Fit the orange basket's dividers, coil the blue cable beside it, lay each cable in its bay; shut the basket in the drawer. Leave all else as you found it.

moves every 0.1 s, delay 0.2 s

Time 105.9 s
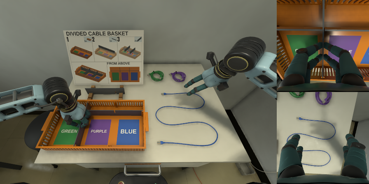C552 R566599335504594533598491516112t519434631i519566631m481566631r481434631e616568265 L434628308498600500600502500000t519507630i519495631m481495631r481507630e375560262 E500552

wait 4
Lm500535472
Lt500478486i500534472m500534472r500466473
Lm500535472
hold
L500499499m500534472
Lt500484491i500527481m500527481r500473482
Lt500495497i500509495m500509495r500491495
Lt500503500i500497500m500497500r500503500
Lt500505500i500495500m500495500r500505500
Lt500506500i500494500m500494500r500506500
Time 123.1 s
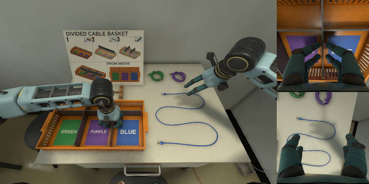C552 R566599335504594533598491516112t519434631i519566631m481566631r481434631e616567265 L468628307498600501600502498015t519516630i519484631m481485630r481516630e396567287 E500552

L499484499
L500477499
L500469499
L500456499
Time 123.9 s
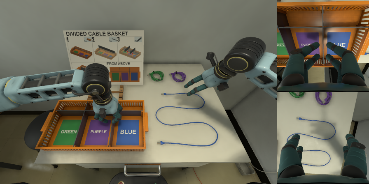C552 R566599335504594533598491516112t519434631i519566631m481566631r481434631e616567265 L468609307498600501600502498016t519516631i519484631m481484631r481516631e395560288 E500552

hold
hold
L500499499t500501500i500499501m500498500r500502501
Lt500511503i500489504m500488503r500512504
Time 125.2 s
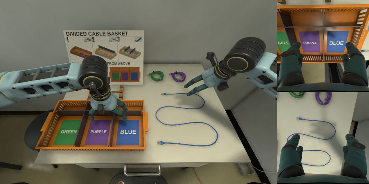C552 R566599335504594533598491516112t519434631i519566631m481566631r481434631e616567265 L468608307498600501600502498112t519566631i519435631m481434631r481566631e395559289 E500552

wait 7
R498499497500490497500t500509500i500491500m500491500r500509500 L493498508502510501500t500490500i500509500m500509500r500491500
R497499496499478493500t500512500i500488500m500488500r500512500 L486497517505520502500t500488500i500512500m500512500r500488500
R495500494499465488500t500511500i500489500m500489500r500511500 L478494528508532504500t500489500m500511500r500489500
R494500492499457486500t500511499i500490499m500490499r500511499 L473493535511539505500t500489499i500510499m500511499r500489499
R494500491498453484500t500511499i500489499m500489499r500511499 L470492539512544506500t500489500i500510500m500511500r500489500
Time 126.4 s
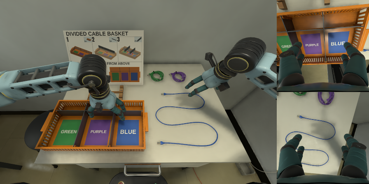C552 R566599334503594533594486532097t519444631i519557632m481557632r481443632e617567264 L465608311497600504598504483097t519556631i519443632m481443632r481557632e393558287 E500552

R494500491498452484500t500511495i500489497m500489497r500511497 L468492540512545507500t500489495i500511496m500511496r500489496
R494500492498451484500t500514486i500488489m500488489r500512488 L468492540512546507500t500487487i500512490m500512489r500488489
R494499492498450484500t500516483i500483483m500483483r500517483 L468492539512544506500t500484482i500515485m500515484r500485484
R494499492498450484500t500513486i500485484m500485484r500515484 L473493534510538505500t500487485i500515484m500515484r500485484
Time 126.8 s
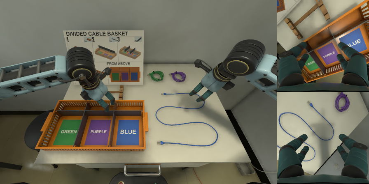C552 R564599331503595533557472577071t519457628i519545630m481545630r481455630e617566264 L455605326496598520576516436071t519543629i519455630m481456630r481544630e387556281 E500552

R494500491499451484500t500510490i500488487m500488487r500512488 L479494526508529504500t500490490i500512487m500512488r500488488
R494500491499451484500t500508495i500491492m500491492r500509492 L488496515505517503500t500492494i500509490m500509491r500491491
R494500492499451484500t500501500i500498499m500498499r500502499 L494498506t500497498i500507495m500507495r500493495
R494500492499450484500t500505497i500490495m500490495r500510495 Lt500497499i500502498m500502498r500498498
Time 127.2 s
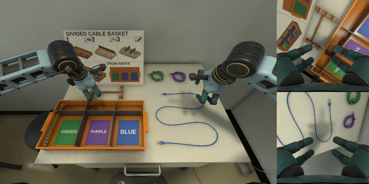C552 R562599329502595532495468595038t519474611i519528613m481528613r481473613e618565263 L446603338502595531540527413038t519527611i519472613m481472613r481528613e383555276 E500552

R494500492499450484500t500502498i500498498m500498498r500502498e501495500 L500500499501501500500i500503499m500503499r500497499
R494500492499450484500t500501498i500499498m500499498r500501498e501494500 Lt500496498i500503498m500503498r500497498
R494500491499451484500t500500501i500501500m500501500r500499500 Lt500499499i500502499m500502499r500498499
R494500491499451484500
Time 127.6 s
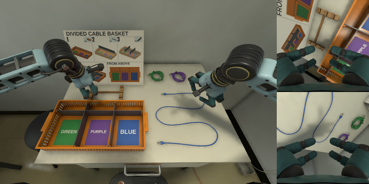C552 R559599326501595532430478567028t519478609i519522609m481522609r481478609e618563263 L445603339503595532536529412029t519522609i519477609m481477609r481523609e382555275 E500552

R495500492499451484500
R494500494499450484500
R494500497500450484500t500500499
R494500498500450485500
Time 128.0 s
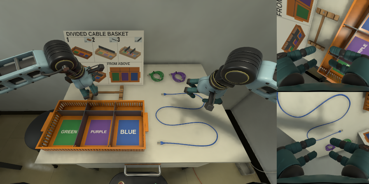C552 R557600323500595531401496514028t519478610i519522609m481522609r481478609e618563263 L445603339503595532537529412028t519522608i519478609m481478609r481522609e382555275 E500552

R494500498500451485500
R494500498499451484500
R494500498500450484500
R494499499500450484500
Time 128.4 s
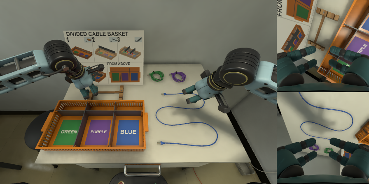C552 R555600323499595531409512461028t519478609i519522609m481522609r481478609e618563264 L445603339503595532537529412028t519522609i519478609m481478609r481522609e382555275 E500552

R493500499500450485500
R493500498500450485500
R494500497501450485500
R494499489501450485500
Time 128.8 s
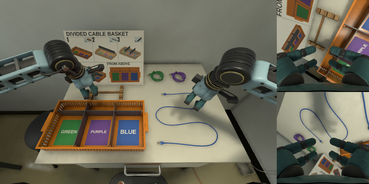C552 R553600323499595530452526416028t519478609i519522609m481522609r481478609e617563266 L445603339503595532537529412028t519522608i519478609m481478609r481522609e382555275 E500552

R495500480501452486500
R496500476501459488500
R497500479500469491500
R498500487500481494500
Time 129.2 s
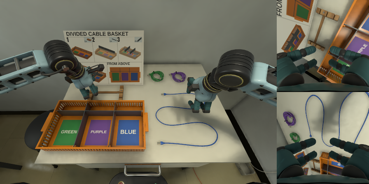C552 R551600317498595530520530407028t519478609i519522609m481522609r481478609e618562265 L445603338503595532537529412028t519522609i519478609m481478609r481522609e382555275 E500552

R499500494
hold
hold
hold
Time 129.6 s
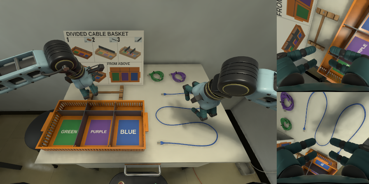C552 R550600314498595530537528411028t519478609i519522609m481522609r481478609e618561264 L445603339503595532537529412028t519522609i519478609m481478609r481522609e382555275 E500552

B500497500
B499488500
B498475500
B497463500
